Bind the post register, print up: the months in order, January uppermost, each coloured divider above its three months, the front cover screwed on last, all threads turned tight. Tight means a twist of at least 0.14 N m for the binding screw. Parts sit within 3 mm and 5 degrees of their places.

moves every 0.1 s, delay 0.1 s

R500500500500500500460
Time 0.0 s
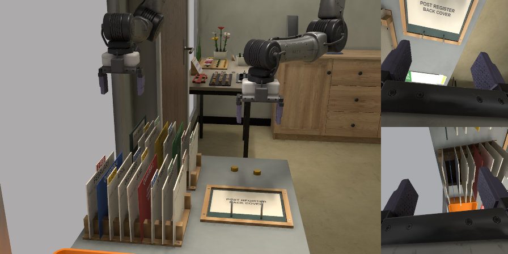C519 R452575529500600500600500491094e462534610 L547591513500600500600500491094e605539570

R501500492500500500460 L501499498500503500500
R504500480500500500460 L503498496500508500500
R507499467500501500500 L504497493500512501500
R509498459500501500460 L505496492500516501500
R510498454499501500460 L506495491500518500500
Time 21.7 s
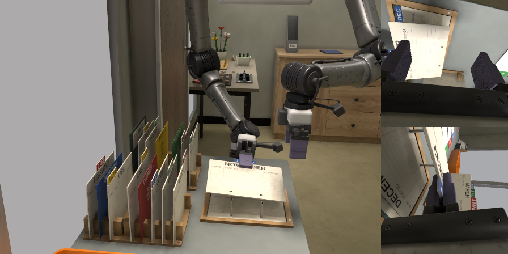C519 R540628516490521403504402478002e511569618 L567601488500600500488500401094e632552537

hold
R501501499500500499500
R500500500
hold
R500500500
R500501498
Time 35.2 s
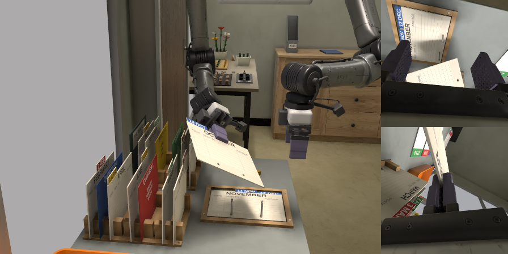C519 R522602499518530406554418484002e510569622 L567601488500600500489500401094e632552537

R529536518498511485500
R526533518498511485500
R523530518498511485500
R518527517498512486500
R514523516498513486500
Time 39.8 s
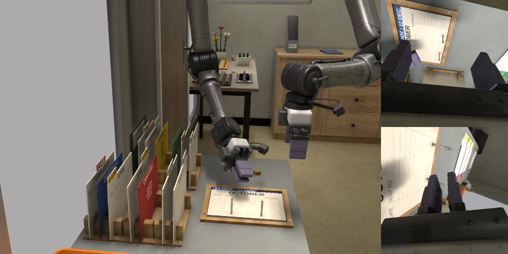C519 R538630505526547415538415465013e511570616 L566601488500600500488500401094e632552537

R480479471507487513500
R477479473508489514500
R476478476509491514500
R473477478510494515500
R470477480511495515500
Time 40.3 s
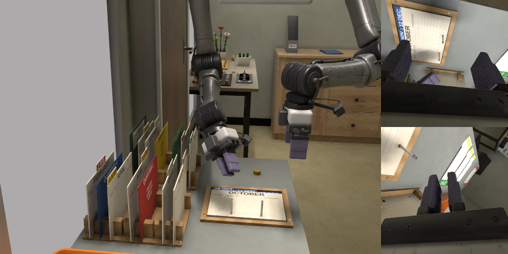C519 R526618491528565429565433464013e515570605 L567601488500600500489500401094e632552537

R469477483512495514500
R466478487513496514500
R462479490513496514500
R460482493513495513500
R456484496514494512500
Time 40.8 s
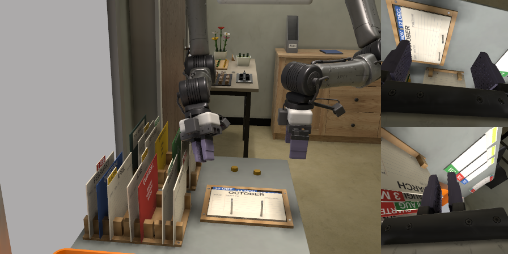C519 R507606483513585448583462459013e509570590 L567601488500600500489500401094e632552537

R453488499515493510500
R450492501514492509500
R448495504514491508500
R448497505514490506500
R449498505513490505500
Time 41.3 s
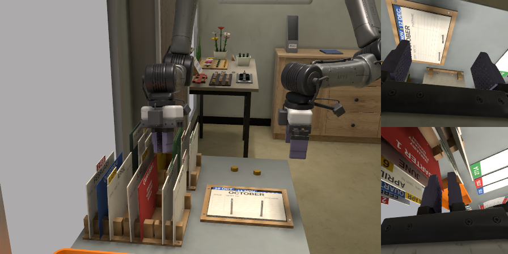C519 R481601484502596474593489466013e490567577 L567601488500600500489500401094e632552537

R450500506512490504500
R454502507511490503500
R458502507510491501500
R465502505508492500500
R472502504506493500500
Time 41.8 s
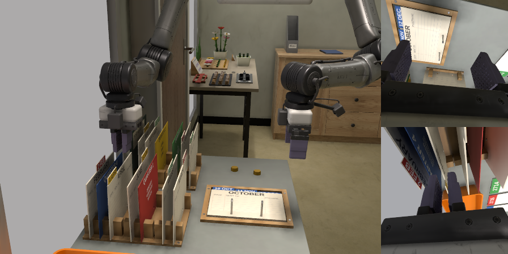C519 R455602487500600495598499482013e471561570 L566601488500600500489500401094e632552537

R482511503504496500500
R492525501502498500500
R499534501
R501533501
R500525500
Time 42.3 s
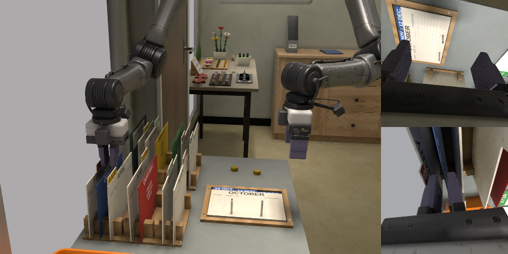C519 R449613488501600500599499488013e467558567 L567601488500600500489500401094e632552537

R500516499
R500508499
R500503500
hold
hold
R501500500500500500487
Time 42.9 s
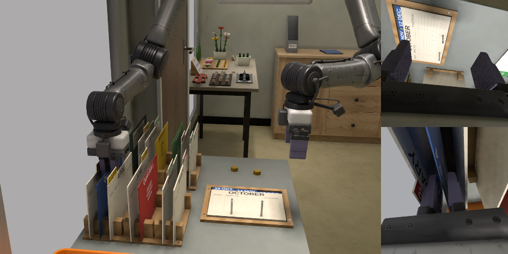C519 R449619488500600500599500488013e468558566 L566601488500600500489500401094e632552537

hold
hold
hold
hold
hold
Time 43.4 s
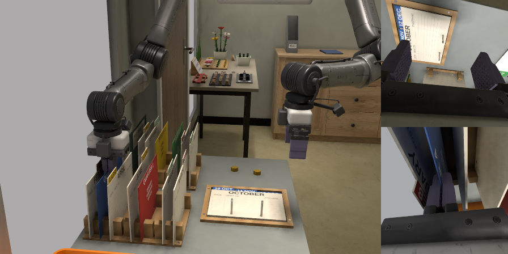C519 R449619488500600500599500488001e468558566 L566601488500600500488500401094e632552537

R501494500499500500500
R501484499497500500500
R500472498494500500500
R500461498491500501500
R500453496490502501500
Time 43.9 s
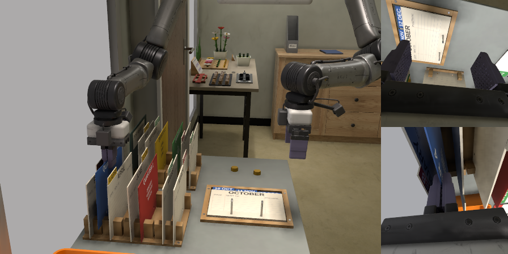C519 R449610487499600493599500488001e467559569 L566601488500600500489500401094e632552537

R499449492493504500500e499500501
R498447490497505500500
R497447490498506500500
R498450493497507501500
R501455496496507501500
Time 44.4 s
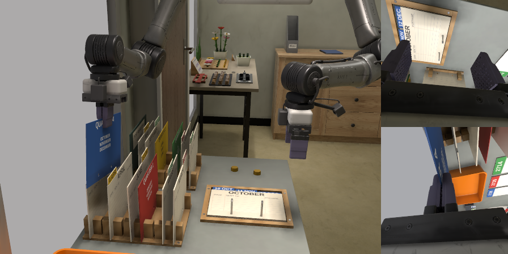C519 R448582483497599483598500480001e465558569 L567601488500600500489500401094e632552537

R508461497494508499500
R516469497492509497500
R525479497490510495500
R532487498488510494500
R537495499486510493500
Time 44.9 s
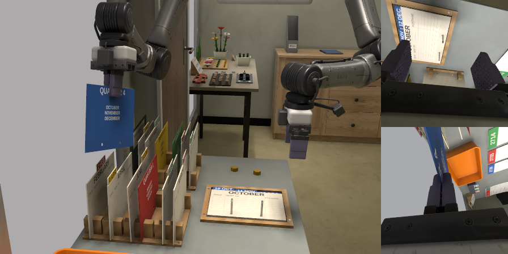C519 R456565482497595469593491464001e470559566 L566601488500600500489500401094e632552537

R540502499485509493500
R542509500485508492500
R543514501485507491500
R542519503484506491500
R540524504484505492500
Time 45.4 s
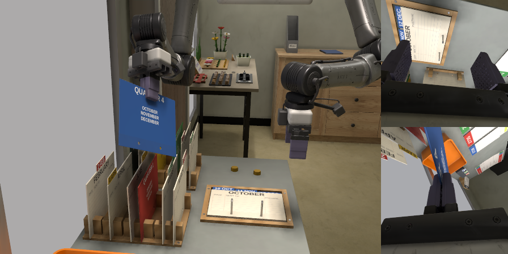C519 R479568482504583444583466456001e490567576 L567601488500600500489500401094e632552537

R538529506484504492500
R536531508484503491500
R535534510484502490500
R534536511485502489500
R533536513486502488500
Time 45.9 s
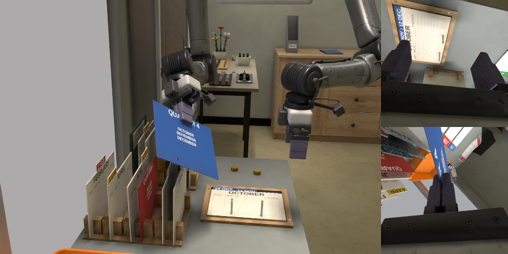C519 R499585486512561422572440465001e509571598 L567601488500600501489501401094e632552537

R533536514487502487500
R532536516488504486500
R532535518490507486500
R532534519492509486500
R532533520493510486500
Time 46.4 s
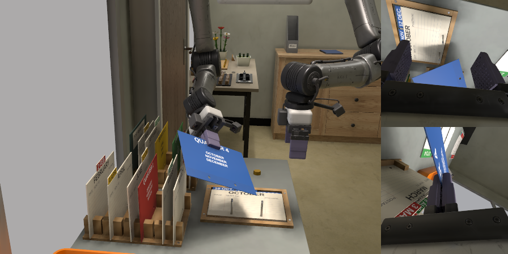C519 R517605495517539409551418475001e514569615 L566601488500600500488500401094e632552537

R530531521494512486500
R528529522496513486500
R527527522496513486500
R525524521496513487500
R521521520496512488500
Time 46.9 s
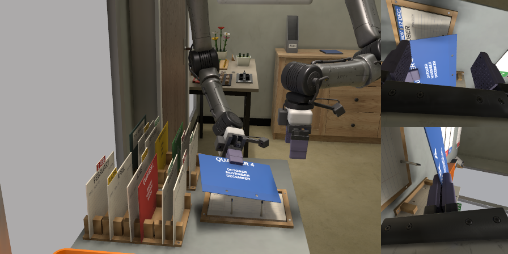C519 R533621507504527404522406474001e512569620 L567601488500600500489500401094e632552537

R519518519496512488500
R515515516496511490500
R512512513496509492500
R508507508498506495500
R504503504
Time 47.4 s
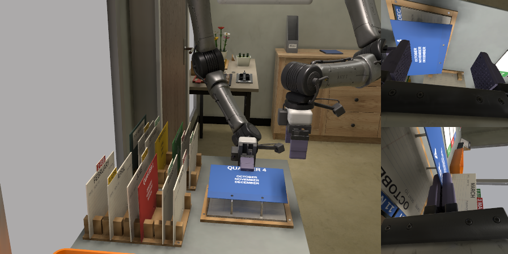C519 R541630516489521403499402479001e515569617 L567601488500600500489500401094e632552537

R500501501500501500500
hold
hold
R500503499
R500507499
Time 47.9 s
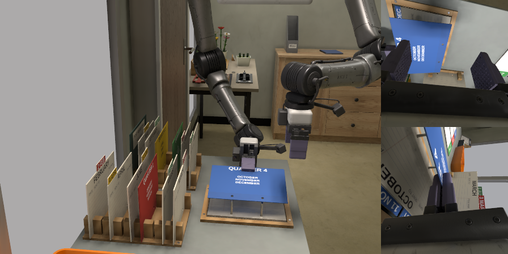C519 R542630516488521403498402479001e517569616 L567601488500600500489500401094e632552537

R500511499
R500513500
R500516500
R500517500501500500500
R500515499
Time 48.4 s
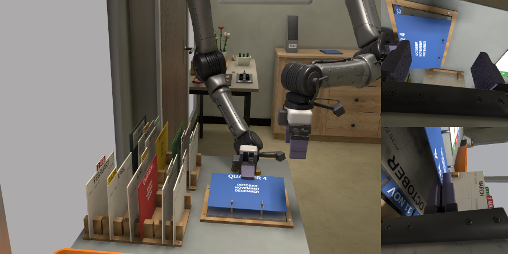C519 R542637516488521403498402479001e516570610 L567601488500600500489500401094e632552537

R500512499
R500507500
hold
hold
R500500500501500500523
hold
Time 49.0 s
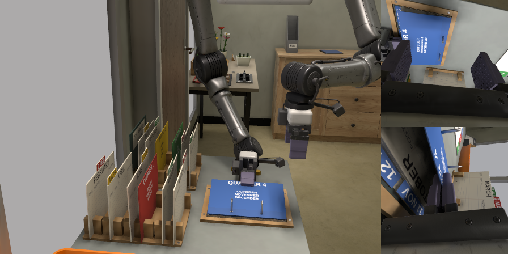C519 R542641516488522403498402479001e517570605 L567601488500600500489500401094e632552537

hold
hold
hold
hold
R500500501500500500514
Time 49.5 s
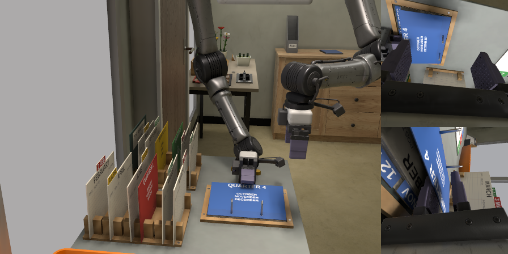C519 R542641516488522403498403478024e517570605 L567601488500600500489500401094e632552537

R501500507
R502500515
R503499524
R504498529
R503497527502497504500
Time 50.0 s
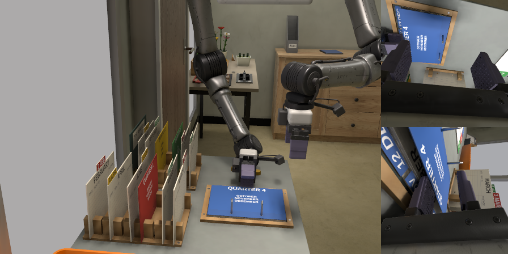C519 R542641522488522403498403478038e517570610 L567601488500600500488500401094e632552537

R502496522504493508476
R499494516505490511500
R498492512505488513500
R497490509506488514500
R495488507506488514500
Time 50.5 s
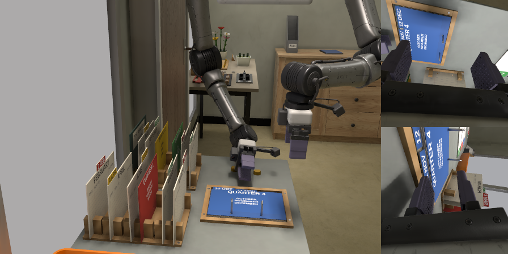C519 R543638533497528404516405472036e513568625 L567601488500600500488500401094e632552537

R494485505506488514500
R491483503506488514500
R489482501505488513500
R488480500505487513500
R486478500505487513500
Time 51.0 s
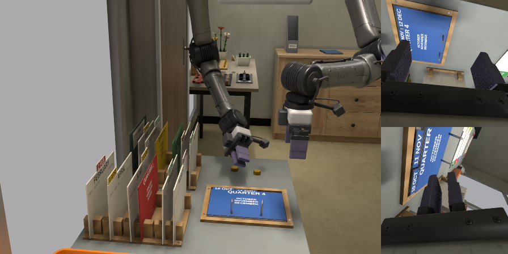C519 R539630535510540409547417469014e512563639 L567601488500600500489500401094e632552537

R484477500505487513500
R482477500505487513500
R480477499505487513500
R479477500506488513500
R477477500507489513500
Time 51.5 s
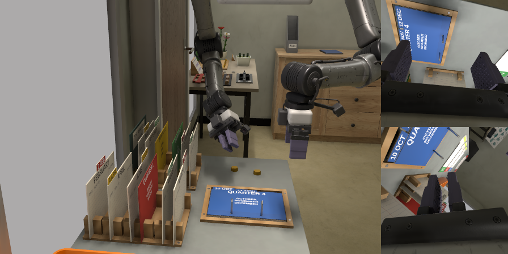C519 R530618535520552417573435477014e517558647 L567601488500600500489500401094e632552537

R476478501509490514500
R473480503510492515500e506499499
R472482505510494514500e505500497
R472484505511495514500e502502495
R471486505512497515500e501504493
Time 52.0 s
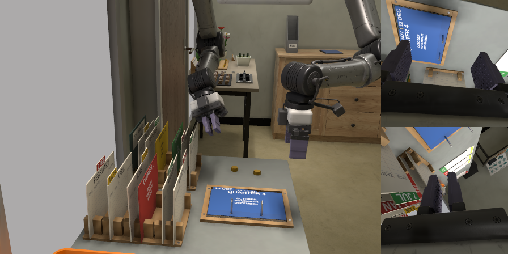C519 R516606537517570431590460482014e519557648 L567601488500600500489500401094e632552537

R472487506513499514500
R472489508514500513500
R472492509515501512500
R470494510517502510500
R468496513518501507500
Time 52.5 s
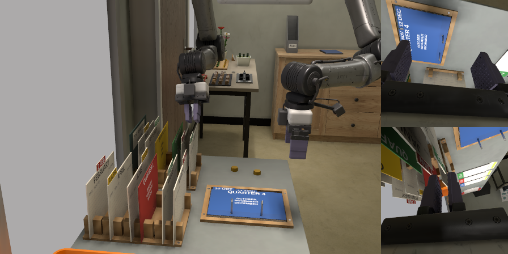C519 R500599541499587451597490479014e519560643 L567601488500600500488500401094e632552537

R465499516518500505500
R463502520519499503500
R463506523519496499500
R464507523518494496500
R468507522515494495500
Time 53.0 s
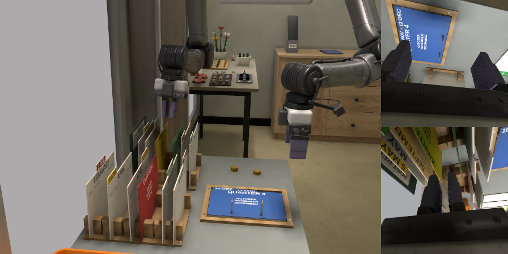C519 R481599550492598484598504480014e506565636 L567601488500600500488500401094e632552537

R475509519511495494500
R487521512506497496500
R496532504
R501535500
R501530499
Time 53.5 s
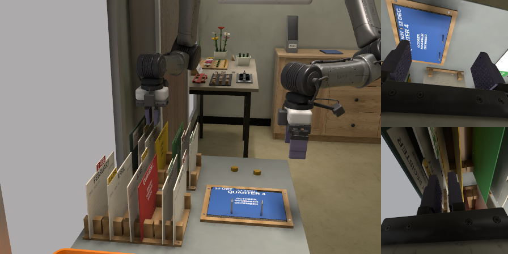C519 R470609558500600500599500488014e495565636 L566601488500600500488500401094e632552537

R500520500
R500512500e504501499
R500506500e504501499
hold
hold
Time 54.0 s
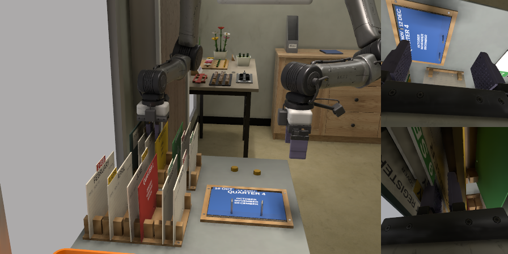C519 R470619558500600500599500487014e496565635 L567601488500600500488500401094e632552537

R500500500500499500486
hold
R500500500500500500500
hold
hold
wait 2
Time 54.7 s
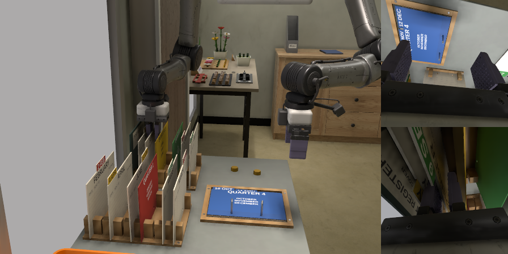C519 R470619558500600500599500488014e496565635 L567601488500600500489500401094e632552537

hold
R500498500
R500489500498500500500
R500478499495500500500
R500465499492500501500
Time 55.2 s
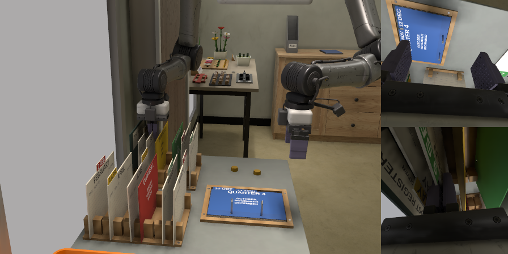C519 R470617558500600499599500488002e496565636 L567601488500600500489500401094e632552537

R500456497489500502500
R499456491487501503500
R498458484485502504500
R498462477483503504500
R498465472482503505500e511503492
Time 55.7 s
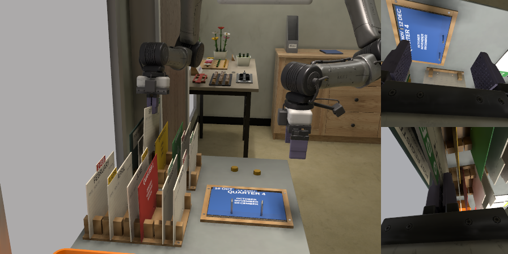C519 R470596554495597478599502487002e498563641 L566601488500600500489500401094e632552537

R497469467481503505500
R497472464481503505500
R497475466481503504500
R498478469481503503500
R501481475481503502500
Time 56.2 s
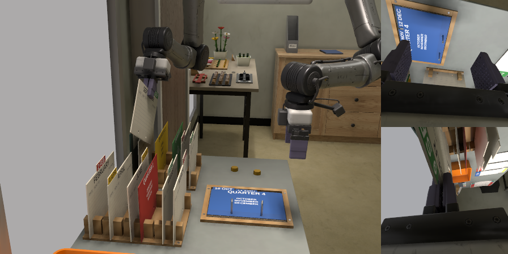C519 R468579536486583446598504480002e502565634 L566601488500600500489500401094e632552537

R505484480481502500500
R512489488483501495500
R518495495484500491500
R524500501486499488500
R528504505488498486500
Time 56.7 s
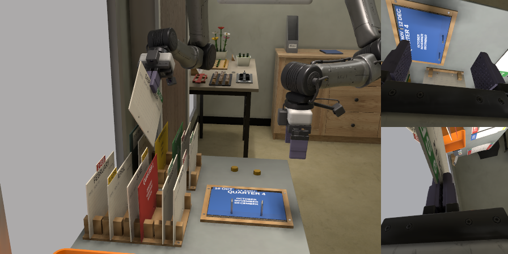C519 R473572527487562422597491477002e510564636 L566601488500600500488500401094e632552537

R531509506489498484500
R532514504489498484500
R534519500490499484500e507491516
R534524496490500484500e506494509
R535528493491503483500e504497504
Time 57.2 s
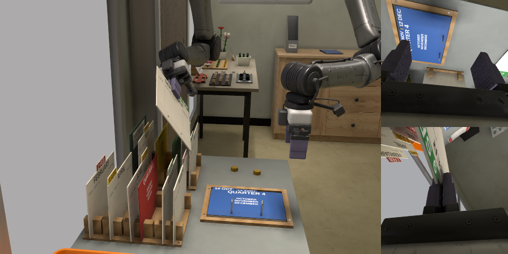C519 R490578529505545411590460484002e515558647 L566601488500600501488501401094e632552537

R534530492492505484500e501499501
R533532491493507484500e499502497
R533532490494508484500
R533532490496509484500
R532533490497509484500
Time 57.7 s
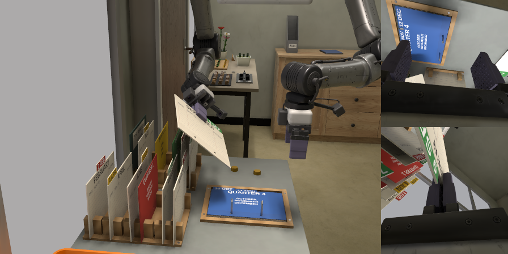C519 R509594524506529404571432484002e515559647 L567601488500600500489500401094e632552537

R532532491498509483500
R530531491499509483500
R530530491498509483500
R529529491498508483500
R525528493497507483500
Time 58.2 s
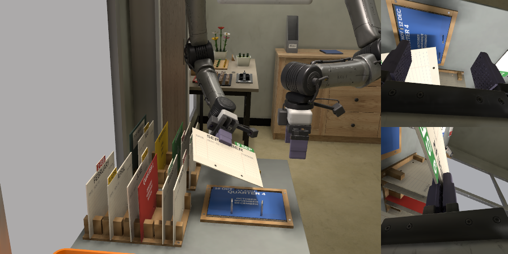C519 R526612519497524403542412477002e507565635 L567601488500600500488500401094e632552537

R524526494497507483500
R521524495497507483500
R519522495497507483500
R515519497498507486500
R511514498499505489500
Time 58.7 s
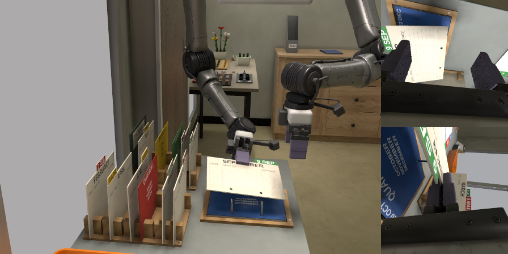C519 R538626516491521403509403479002e508570618 L567601488500600500489500401094e632552537

R507508499499502493500
hold
hold
hold
R499499502500503501500
